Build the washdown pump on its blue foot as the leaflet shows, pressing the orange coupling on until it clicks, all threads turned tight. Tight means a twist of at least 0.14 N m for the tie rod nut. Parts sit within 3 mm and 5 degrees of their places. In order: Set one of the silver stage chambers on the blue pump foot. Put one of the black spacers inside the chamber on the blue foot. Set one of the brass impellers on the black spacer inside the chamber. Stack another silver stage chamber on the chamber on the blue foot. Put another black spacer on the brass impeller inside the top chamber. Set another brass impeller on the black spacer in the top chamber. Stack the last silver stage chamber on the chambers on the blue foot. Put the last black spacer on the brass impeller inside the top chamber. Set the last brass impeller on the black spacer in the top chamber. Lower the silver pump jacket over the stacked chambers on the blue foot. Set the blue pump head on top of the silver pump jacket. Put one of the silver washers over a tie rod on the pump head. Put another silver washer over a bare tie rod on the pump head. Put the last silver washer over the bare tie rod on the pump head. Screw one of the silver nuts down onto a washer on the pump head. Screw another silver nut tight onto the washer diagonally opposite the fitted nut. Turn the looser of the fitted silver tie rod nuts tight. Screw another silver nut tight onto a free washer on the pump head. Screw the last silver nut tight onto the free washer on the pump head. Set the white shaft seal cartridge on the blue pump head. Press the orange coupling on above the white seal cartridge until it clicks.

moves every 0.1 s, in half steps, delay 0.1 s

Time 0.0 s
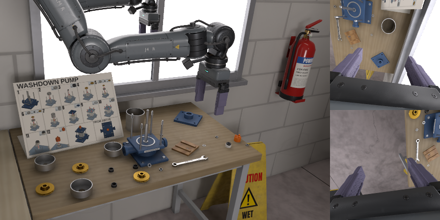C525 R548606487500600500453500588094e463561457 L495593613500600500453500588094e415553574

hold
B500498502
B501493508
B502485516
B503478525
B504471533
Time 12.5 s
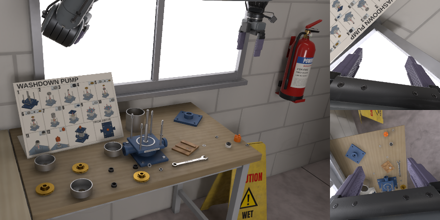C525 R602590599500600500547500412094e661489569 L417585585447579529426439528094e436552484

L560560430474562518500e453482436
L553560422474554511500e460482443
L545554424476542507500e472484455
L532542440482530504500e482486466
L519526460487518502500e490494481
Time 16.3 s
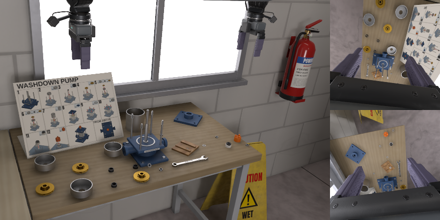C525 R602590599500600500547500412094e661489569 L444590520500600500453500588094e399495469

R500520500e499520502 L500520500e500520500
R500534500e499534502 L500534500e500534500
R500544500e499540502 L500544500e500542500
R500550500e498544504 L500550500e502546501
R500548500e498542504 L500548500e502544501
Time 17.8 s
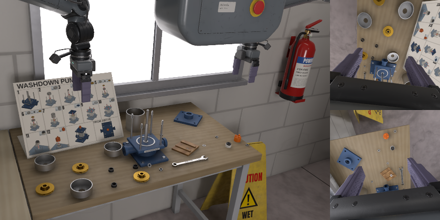C525 R602621599500600500547500412094e660520570 L444621520500600500453500588094e399526469

R501526498e502534496 L500524500e499532497
Re503518499
hold
R499500502
hold
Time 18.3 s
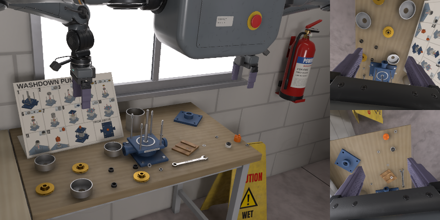C525 R602625599500600500547500412094e661524569 L444625520500600500453500588094e399530469

hold
R486510497 L503514490499502502500
R468518496 L508530481500506504500
R448530495 L512548470499510506500
R431538493 L515562458498512508500
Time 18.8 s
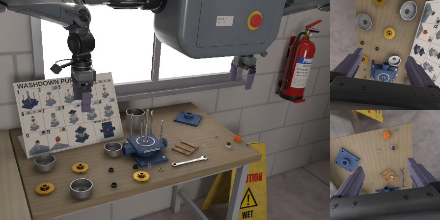C525 R597628598500600500547500412094e656526575 L445630517498600500456499590094e400534469

R422546490 L517572452498514508500
R417548490 L518576449497516510500e510538512
R414548491 L520576450497516510500
R414546491 L519576451497516510500
R422542490501500498500e417532544 L518578449497518510500
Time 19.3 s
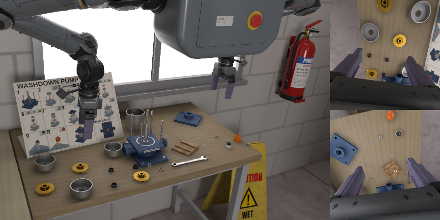C525 R575640596500600500547500412094e636536590 L450650504489599497469499595094e403545472

R430540492e424528536 L517578450496520512500
R446530496 L515578456497518510500
R466518495 L512580461498516508500
R486508497 L507580465e520538509
R496502500 L503574477e517532498
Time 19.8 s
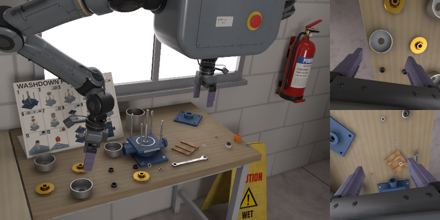C525 R560649594501600500547500412094e623542596 L454672491480598497485500599094e408559474

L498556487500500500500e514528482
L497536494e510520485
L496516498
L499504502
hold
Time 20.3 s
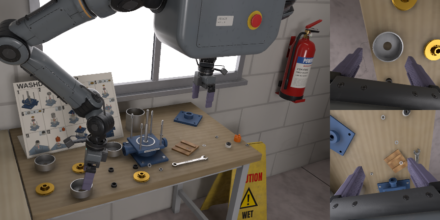C525 R560649594501600500547500412094e623541596 L454683489479598497485500599094e411563472

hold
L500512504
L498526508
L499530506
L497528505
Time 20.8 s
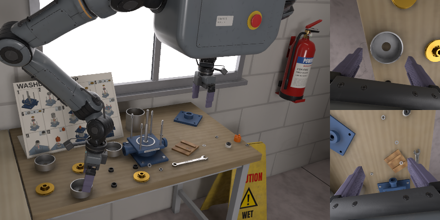C525 R560649594501600500547500412094e623541596 L453688490480598497485500599094e412566474

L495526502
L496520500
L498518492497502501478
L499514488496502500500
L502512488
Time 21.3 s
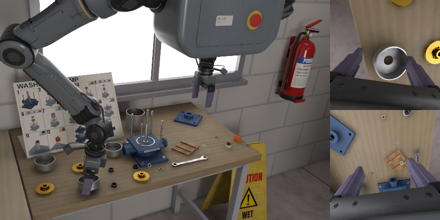C525 R560649594501600500547500412094e623541596 L452690492479598500486497599094e413566474

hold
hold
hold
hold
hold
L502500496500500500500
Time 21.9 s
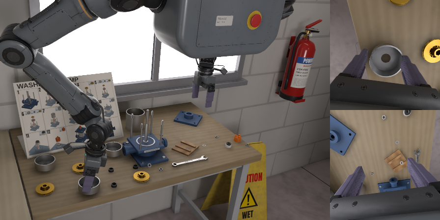C525 R560649594501600500547500412094e623542596 L453690493479598501485496599072e413566474

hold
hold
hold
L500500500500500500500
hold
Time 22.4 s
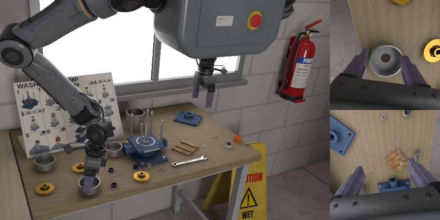C525 R560649594501600500547500412094e623541596 L453690493479598502485495599072e413566473

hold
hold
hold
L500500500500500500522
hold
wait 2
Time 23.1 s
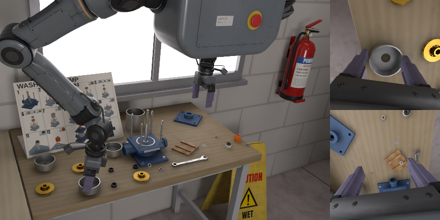C525 R560649594501600500547500412094e623541596 L453690493479598503486494599072e413566473

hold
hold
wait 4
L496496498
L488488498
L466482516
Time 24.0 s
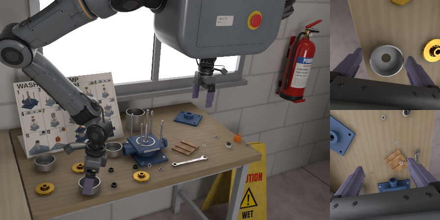C525 R560649594501600500547500412094e623541596 L453689492479598503486494599094e412565473

L449478541498500499500
L434480555496500500500
L430486558496500500500
L429492557496500500500e492478523
L426494558e495480527
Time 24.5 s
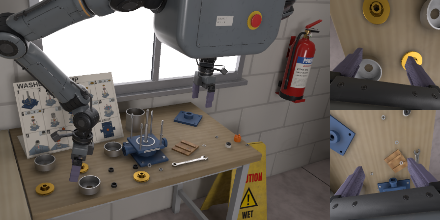C525 R560649594501600500547500412094e623541596 L439685503479598501485496599094e409559473

R500500500 L427494561497500501500
L429496557496500500500
L432498555
L441502548497500501500
L457508534
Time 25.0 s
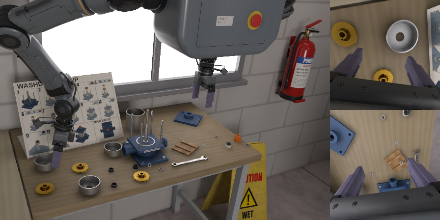C525 R560649594501600500547500412094e623541596 L417683520480598497486500599094e409556482

L474510520
L487508507
hold
hold
hold
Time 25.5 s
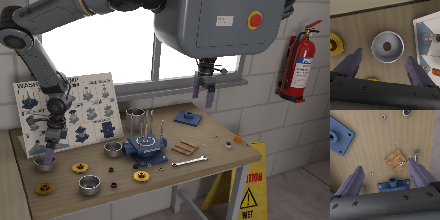C525 R560649594501600500547500412094e623542596 L412685524479598497486500599094e410557484

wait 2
L499510502
L497518505
L497522505
L498522504
L497520501
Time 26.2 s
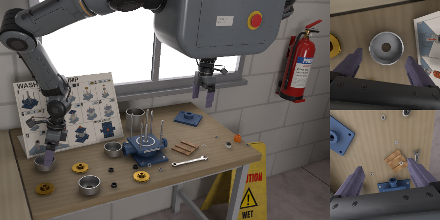C525 R560649594501600500547500412094e623542596 L411688524479598497486500599094e411559485

L496516500
L497510501
hold
hold
L498500499500500500478
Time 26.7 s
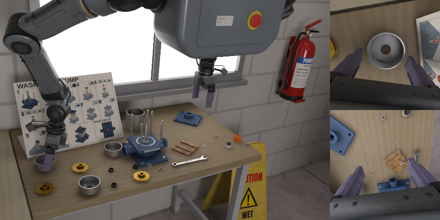C525 R560649594501600500547500412094e623542596 L411692525479598497486500599094e413561486

hold
hold
hold
hold
hold
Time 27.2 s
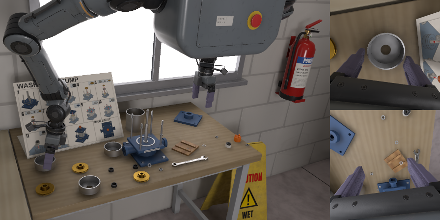C525 R560649594501600500547500412094e623542596 L411692525479598497486500599075e413561486

hold
hold
L500500500500500500496
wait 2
L506482501e491484500
L516462504e484472496
L533442511e480468494
L552432517500502500500e484468500
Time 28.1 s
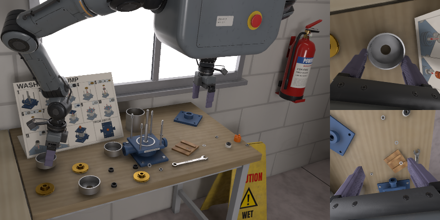C525 R560649594501600500547500412094e623542596 L413686525479598497486500599075e410557485

L568432525500506500500
L577438530500510500500
L583444531500512500500
L586448530498512499500
L587450533498510499500e520494552
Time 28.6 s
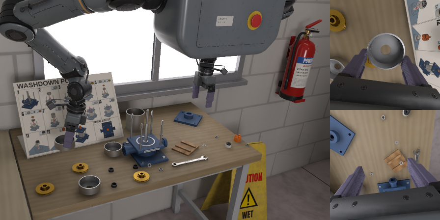C525 R560649594501600500547500412094e623542596 L433669532479598499494500600075e410552491

L586450535500510500500e525494559
L587450533500510500500
L586452530500508500500
L588452531500508500500e543486573
L587450533500510500500e551460591
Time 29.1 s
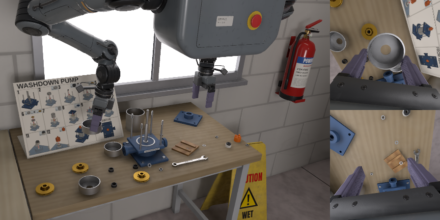C525 R560649594501600500547500412094e623542596 L457655541479598501502500600075e419550508

L586448535500510500500e561440598
L585450532498510499500e572432595
L587450533498510499500e582428589
L585450532500510500500e583438574
L586452530500512500500e582446559
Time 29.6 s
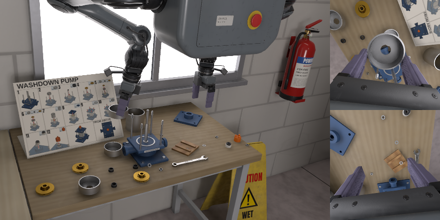C525 R560649594501600500547500412094e623542596 L479643549480598502511500599075e434536529

L588458531500514500500e586454551
L587478533500510500500e583478540
L578500528500506500500
L550520517
L519528508
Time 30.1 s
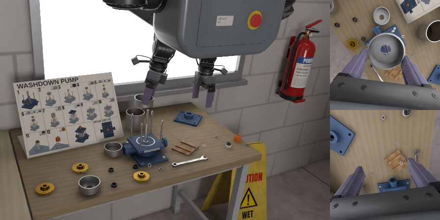C525 R560649594501600500547500412094e623541596 L504635558480598504521500598075e459529542

L502520501
hold
hold
hold
L499512502
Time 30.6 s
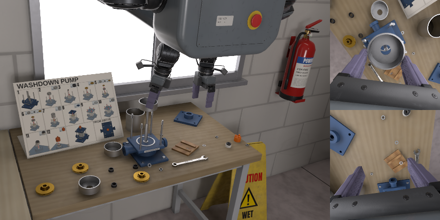C525 R560649594501600500547500412094e623541596 L505639559480598504521500598075e459531542

L501524503
L502538501
L502546501
L500550500
L500552500
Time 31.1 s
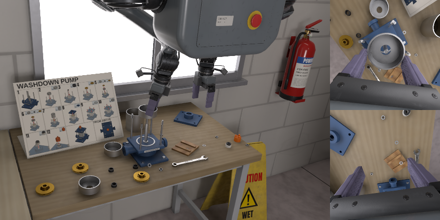C525 R560649594501600500547500412094e623541596 L505648559480598504521500598075e461536542

L500552500
L500552500e505550487
L500550500e501550485
L498552499e504548484
L502550501e506550480
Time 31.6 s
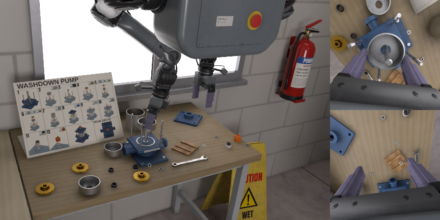C525 R560649594501600500547500412094e623542596 L505664559480598504521500598075e464551538

L500550500e503552477
L500542500e502546479
L498532499
L500516500
hold
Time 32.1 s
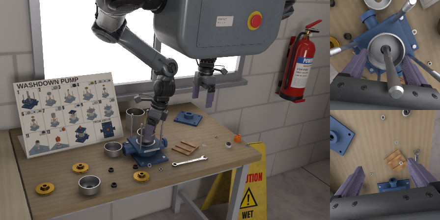C525 R560649594501600500547500412094e623542596 L505675559480598504521500598075e465561534

L500500500
hold
L500500500500500500510
L500500500500500500508
hold
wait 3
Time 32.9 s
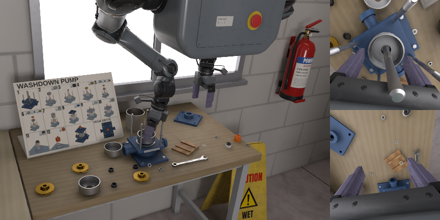C525 R560649594501600500547500412094e623542596 L505675559480598505521500598084e465561534

hold
hold
L500482500
L500460500
L499434502
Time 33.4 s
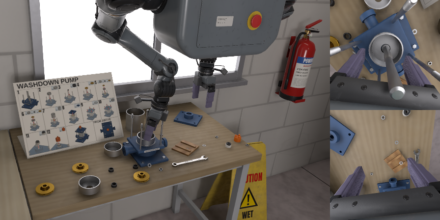C525 R560649594501600500547500412094e623542596 L505673559480598504521500598083e465560534

L500414500
L499402502e475432521
L497400496e488406530
L490404481e487402525
L480418462498498499460e479408514
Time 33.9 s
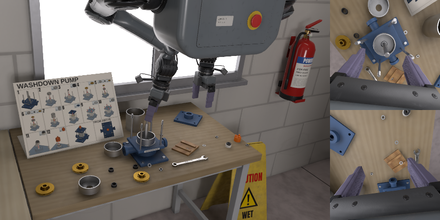C525 R560649594501600500547500412094e623541596 L504647558480598505521499598083e457539540

L474450447497486496460e462442498
L471484439499472493460e450486483
L466514428500468491500e436514471
L461532420501468489470
L460540417501470489500
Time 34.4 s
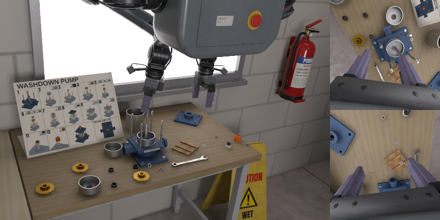C525 R560649594501600500547500412094e623542596 L496640542485599502501498600048e443534535

L460544417500472491500
L460544417500472491500
L459544419500470491500e431548425
L460546422500470491500e426554406
L463548426502470492500e426562383
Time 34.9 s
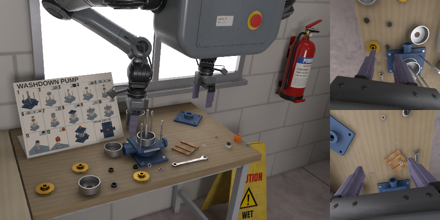C525 R560649594501600500547500412094e623542596 L485652519493600499473499596040e423547516

L469552436502470492500e439556381
L475558446502474492500e454546387
L476570456501484494500e474540409
L479582459e491544423
L486590472e507546449
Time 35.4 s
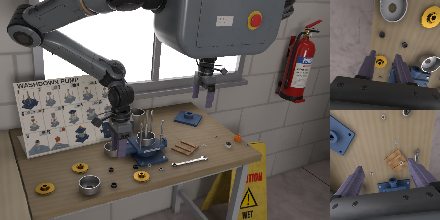C525 R560649594501600500547500412094e623542596 L477669504500600500453500588040e413561488

L493586483e518540480
L498566495
L498542499e514524491
L498520499e506514489
hold
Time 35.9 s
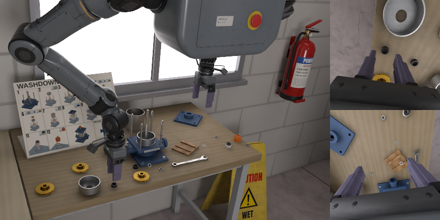C525 R560649594501600500547500412094e623542596 L476687500500600500453500588040e417569484

hold
hold
L500512500
L500526500
L502530501
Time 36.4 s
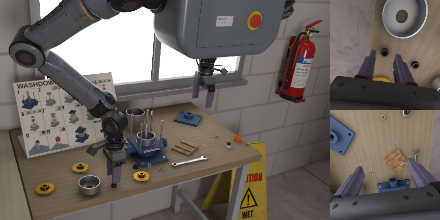C525 R560649594501600500547500412094e623542596 L476690500500600500453500588040e418570484

L502526501
L498524499
L500520500
L500510500
L500504500
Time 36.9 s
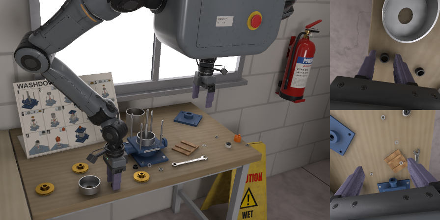C525 R560649594501600500547500412094e623542596 L476696500500600500453500588040e421573485

hold
L500500500500500500475
hold
hold
hold
hold
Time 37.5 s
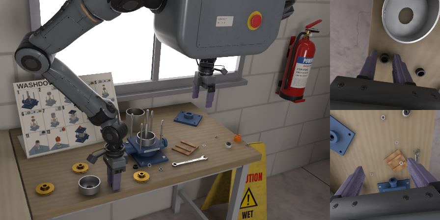C525 R560649594501600500547500412094e623542596 L476696500500600500453500588021e421573485

hold
hold
L500500500500500500494
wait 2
L502482501
L501460503
L503438511e479470505
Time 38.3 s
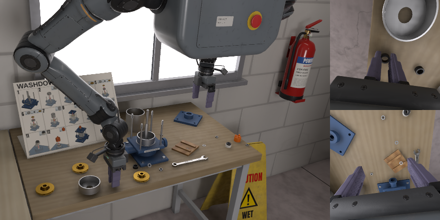C525 R560649594501600500547500412094e623542596 L476692501500600500453500588019e419571484

L508420523e480466512
L518416539e488470523
L522418552e499478536
L527426564e511484551
L530432571e520486560
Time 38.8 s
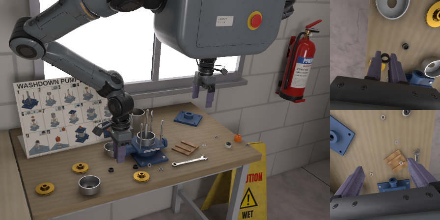C525 R560649594501600500547500412094e623542596 L481670512500600500453500588019e417564492

L533438574e527484569
L532442576
L532442576
R500500500 L535440575e534472568
L535442575e536448581
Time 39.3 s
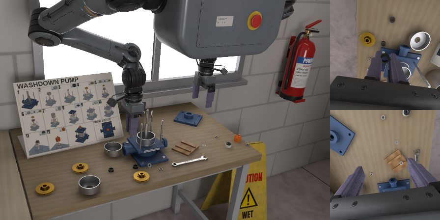C525 R560649594501600500547500412094e623542596 L490653533500600500453500588019e424558510

L534442577e540426587
L531444578e542430575
L534448577e546438563
L534468577e550458551
L530492571e547480539
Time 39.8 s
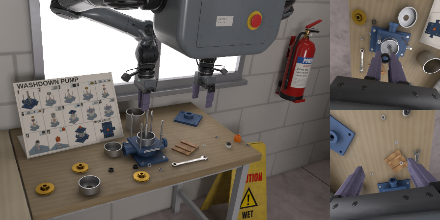C525 R560649594501600500547500412094e623542596 L499640554500600500453500588019e437541529

L519514544e533504520
L508526515
L499520502
hold
hold
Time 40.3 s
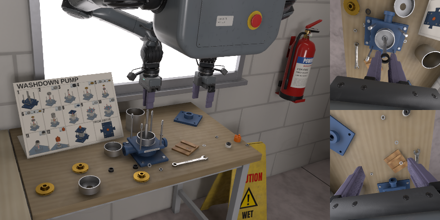C525 R560649594501600500547500412094e623542596 L501643560500600500453500588019e441543532

hold
L501514498
L501532498
L501548498
L500556500
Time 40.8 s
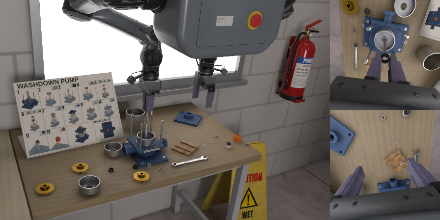C525 R560649594501600500547500412094e623542596 L501650560500600500453500588019e443546531

L500556500
L500552500
L500542500
L500534500
L500532500e510514498
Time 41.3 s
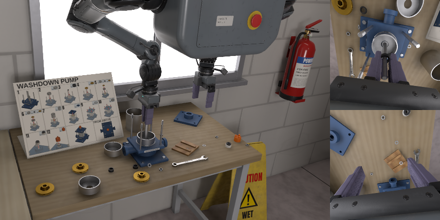C525 R560649594501600500547500412094e623542596 L501662560500600500453501588019e446554530

L500532500502500501510e512514499
L500520500500500500509e507508499
hold
hold
hold
